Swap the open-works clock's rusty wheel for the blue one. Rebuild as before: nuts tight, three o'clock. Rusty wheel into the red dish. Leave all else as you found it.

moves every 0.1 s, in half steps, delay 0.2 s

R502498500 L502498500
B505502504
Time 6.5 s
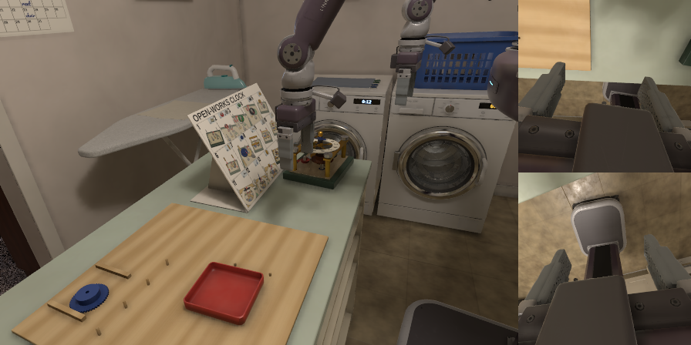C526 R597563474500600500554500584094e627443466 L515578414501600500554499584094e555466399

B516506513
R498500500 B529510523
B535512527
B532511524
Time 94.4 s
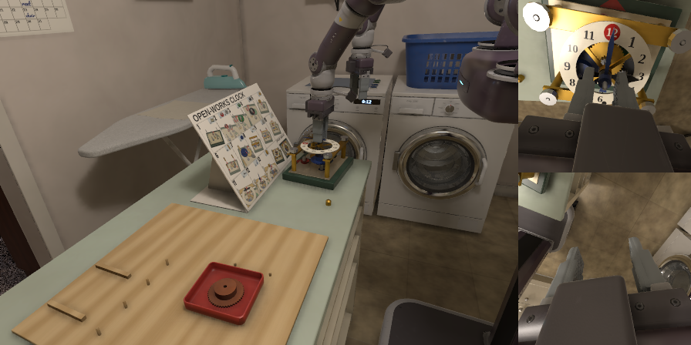C526 R582572530500600500484500599060e609457502 L541594484500600500555500584027e567489440

L499456463500502500500
L497476428500506500500
L495490407500506500500
L495498397500506500500
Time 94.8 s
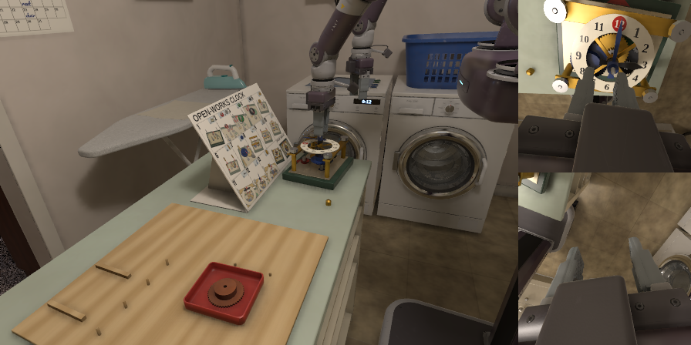C526 R582572530500600500484500599060e609457502 L541586474500600500557500582027e567479435

L496502395498506500500
Re499502504 L496504395498506500500e487478449
L495514399498506500500
L496528404498508500500
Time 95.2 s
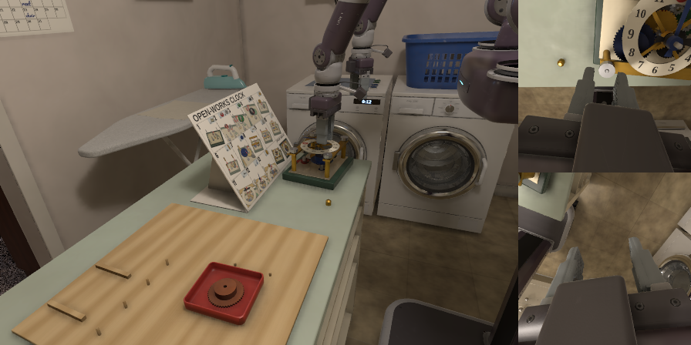C526 R582572530500600500484500599060e609457502 L539587453500600501561500580027e565472425

L497550420500508500500
L498572438500508500500
L498588455498508500500
L499592471498508502500
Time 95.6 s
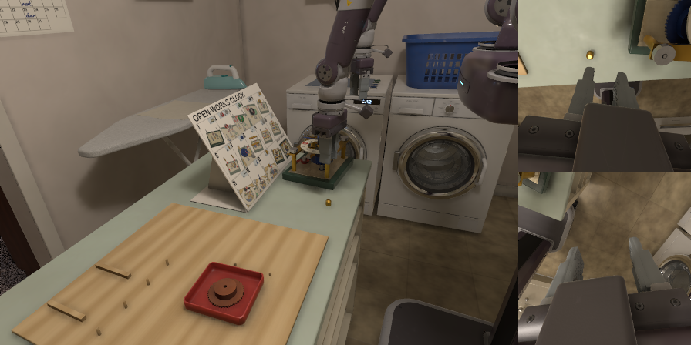C526 R582572530500600500484500599060e609457502 L538600437500600501565499576027e559476419

L500580480500506502500
L501562484502506500500
L502536490
hold
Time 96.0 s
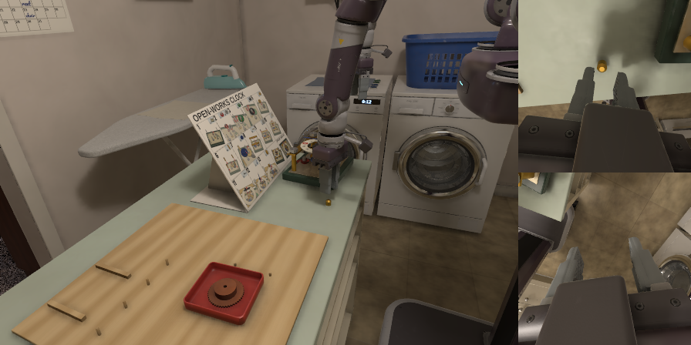C526 R582572530500600500484500599060e609457502 L538615434501600500569499573027e554491419

L500498500500500502500
L500498500
hold
hold
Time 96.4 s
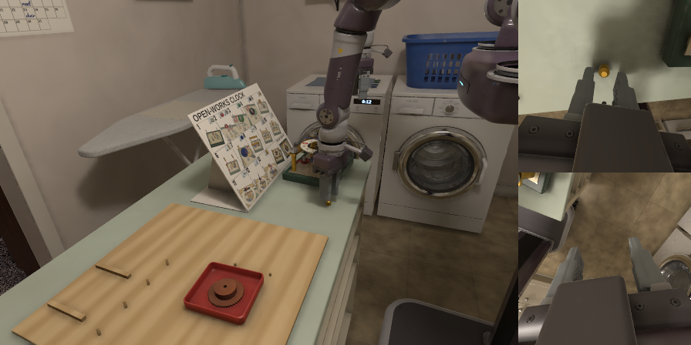C526 R582572530500600500484500599060e609457502 L538616433500600500569500572027e554492420

L500502498
L500508498
L500510498
L500510498
L500508500
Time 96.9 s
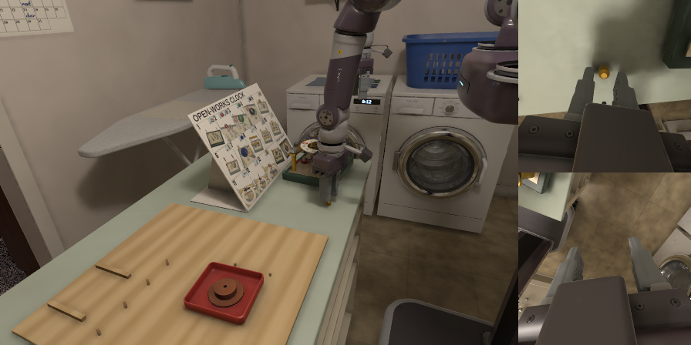C526 R582572530500600500484500599060e609457502 L538617433500600500569500572027e554494420

L500510498
L500510498
L500510498
L500508498
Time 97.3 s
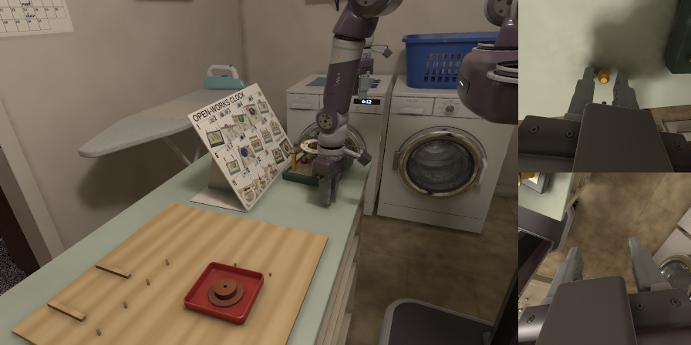C526 R582572530500600500484500599060e609457502 L538620433500600500569500572027e554496420

L502508498
L502504498
hold
L500500498500498500473
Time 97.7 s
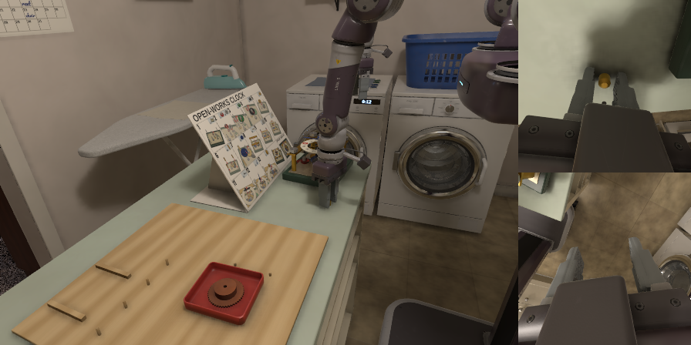C526 R582572530500600500484500599060e609457502 L538622433500600500569500572027e553498420

hold
hold
hold
hold
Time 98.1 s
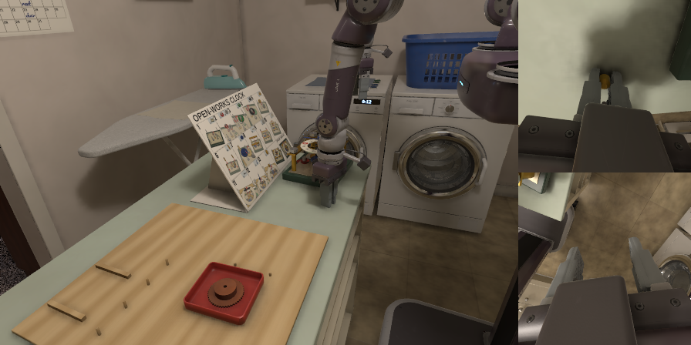C526 R582572530500600500484500599060e609457502 L538622433500600500568500573014e553498420

hold
L502470500
L502440502500502500500
L502416509500504500500
L503404517500506500500
L504398523500506500500
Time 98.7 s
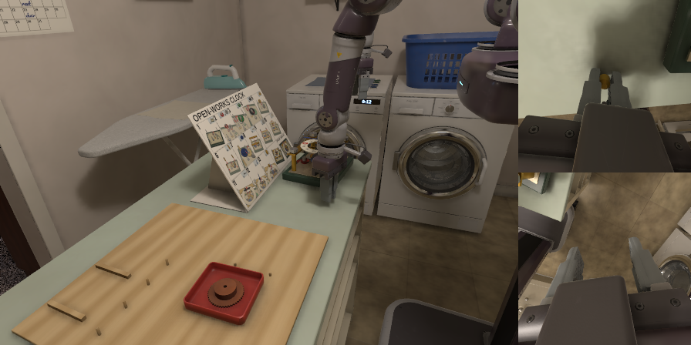C526 R582572530500600500484500599060e609457502 L538614434500600500569500572014e555488419

L504400533500508500500
L504418554498508498500
L504436574498506498500
L507460591500506498500
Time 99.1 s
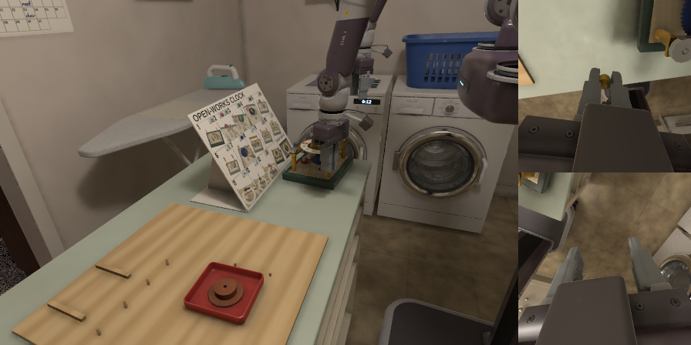C526 R582572530500600500484500599060e609457502 L539593441499600501573500569014e562472420

L507478601502506500500
L509490603502506500500
L509494603502506500500
L507494599502506500500
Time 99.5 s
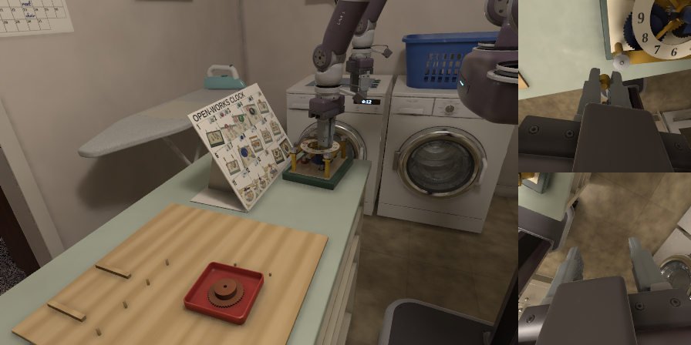C526 R582572530500600500484500599060e609457502 L540586461500600500575501566014e566474429

L507496589502504500500
L504504564
L503512537502502500500
L501510515
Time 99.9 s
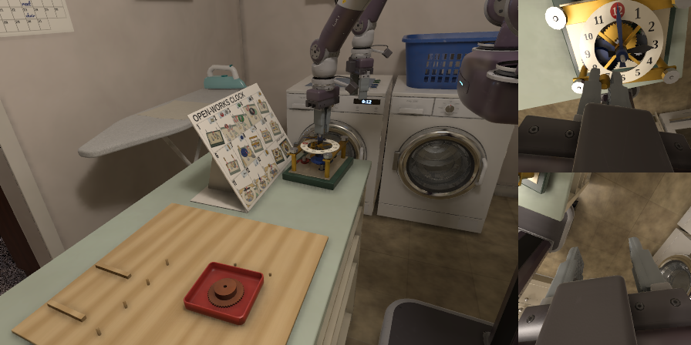C526 R582572530500600500484500599060e609457502 L541585481500600499578501563014e568482438

hold
hold
hold
hold
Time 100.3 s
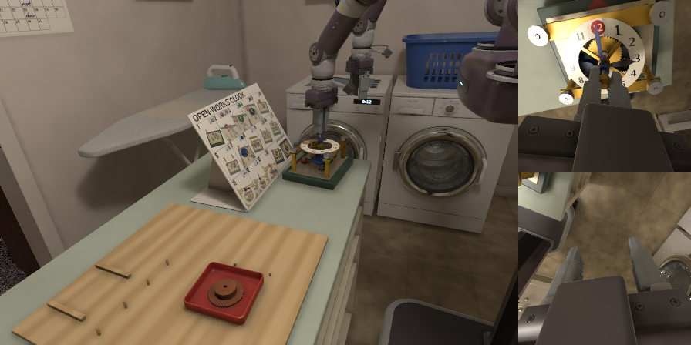C526 R582572530500600500484500599060e609457502 L541587484500600500578500562014e568484439

L500504498
L500508498
L501510496
L501508496
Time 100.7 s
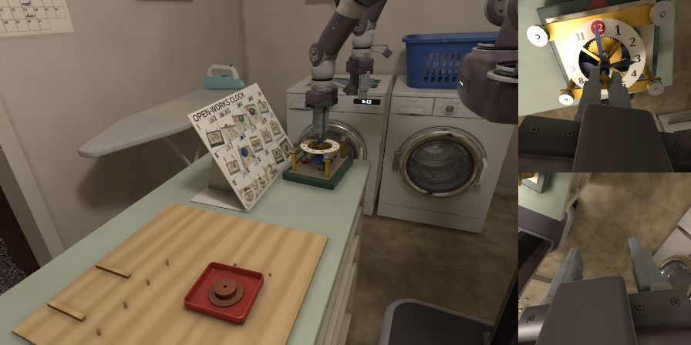C526 R582572530500600500484500599060e609457502 L541588484500600500578500562014e568485439

L501510496
L503510496
L503506496
hold
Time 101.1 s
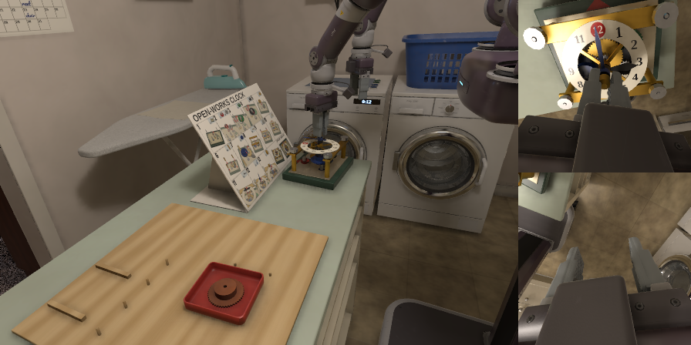C526 R582572530500600500484500599060e609457502 L541590484500600500578500562014e568487439

hold
L503506496
L502510498
L502512498
L501514496
L501516496
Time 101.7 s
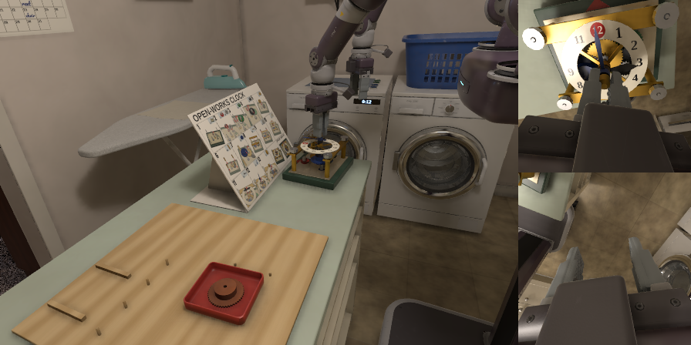C526 R582571530500600500484500599060e609457502 L541590485499600500578500562014e568487440

L503514496
L503506496
L503500496
L503498496
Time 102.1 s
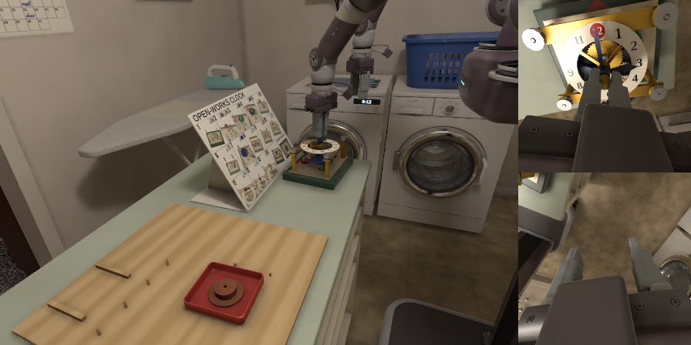C526 R582572530500600500484500599060e609457502 L541591485499600500578500562014e568487439

hold
hold
hold
L503498496500500498510
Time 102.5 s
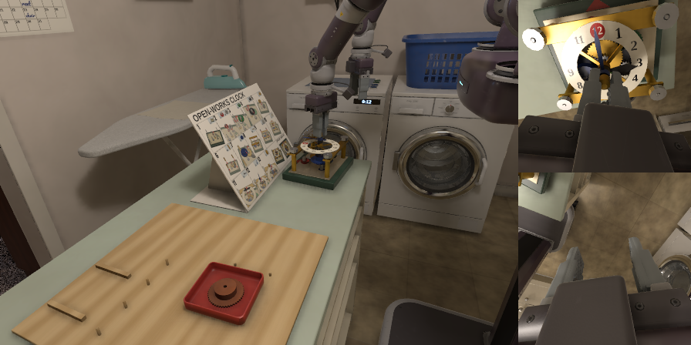C526 R582572530500600500484500599060e609457502 L541591485500600500578500562014e568487439

hold
hold
hold
L500496498
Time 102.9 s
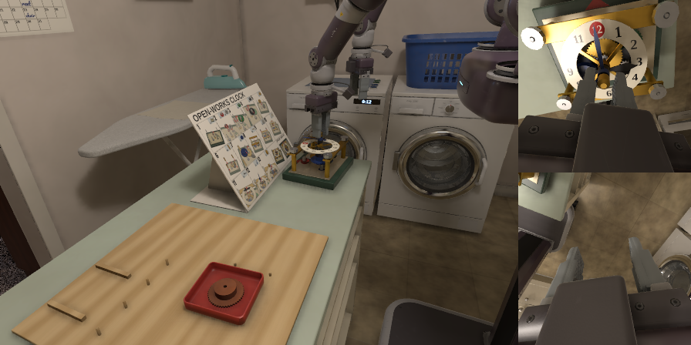C526 R582572530500600500484500599060e609457502 L541591484500600500578500562024e568487439

L500484498
L500474498
L501476496
L500484498
hold
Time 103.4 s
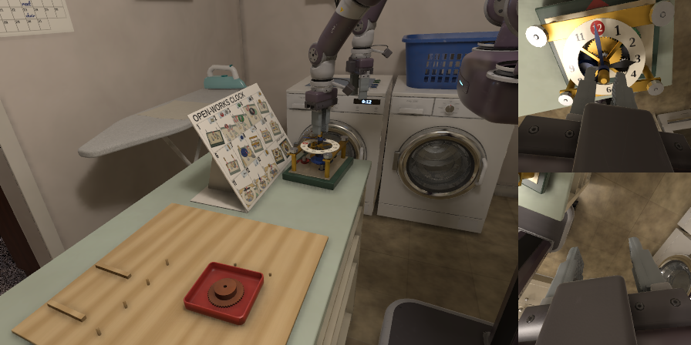C526 R582572530500600500484500599060e609457502 L541587484500600500578500562024e568484439

hold
hold
L501498496500500500476
hold
hold
